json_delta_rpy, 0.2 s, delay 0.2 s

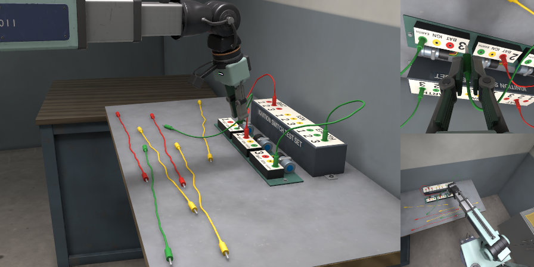R 709 166 142, 26 8 -96, -31 95 0, 10. Base. Camera 343 -805 478, 25 90 -35, 96 -27 0

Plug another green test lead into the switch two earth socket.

{"arm": {"position": {"x": 17.9, "y": 4.5, "z": -26.1}, "rotation": {"roll": 0.0, "pitch": -2.4, "yaw": -2.2}, "grip": 0.00}}
